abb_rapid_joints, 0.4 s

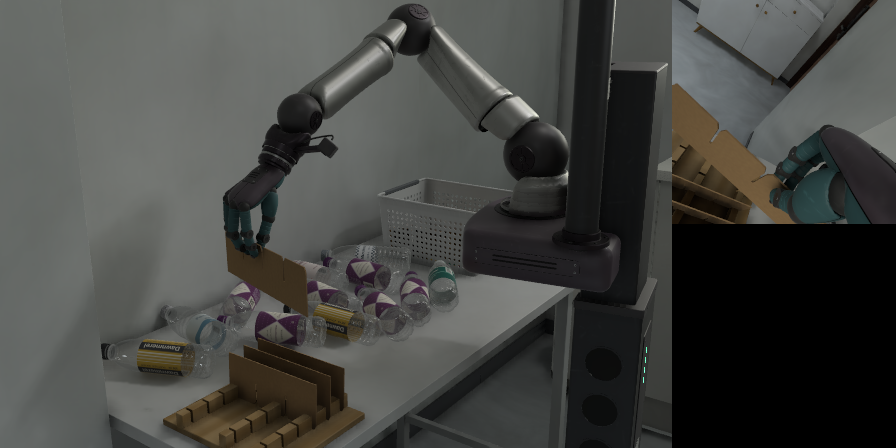R joints 11 52 73 102 -62 31 12, 420 387 1037, 1 3 -100, 31 95 3, 0, tips 15 40 125, 21 55 126, 4 55 124, -13 50 122, -27 51 109. Torso joints 736. Base. Camera -303 1418 1453, 46 -84 -29, -88 -48 -2
MoveAbsJ [11.2,52.1,73.1,102.4,-61.8,30.9,11.7], vmax, fine, tool0;
g_MoveTo 0.0;
Set_thumb [14.9,39.9,124.7];
Set_index [21.5,54.9,125.7];
Set_middle [4.4,54.5,124.4];
Set_ring [-13.1,49.7,122.0];
Set_little [-27.2,50.9,108.8];
Set_torso [735.8];
Set_base [0.0,0.0,0.0];

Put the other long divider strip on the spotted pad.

MoveAbsJ [24.5,35.3,67.8,116.2,-64.4,19.7,33.0], vmax, fine, tool0;
Set_thumb [14.9,42.9,123.8];
Set_index [21.5,52.8,124.7];
Set_middle [4.4,55.0,125.4];
Set_ring [-12.9,48.5,121.7];
Set_little [-27.1,50.8,108.8];
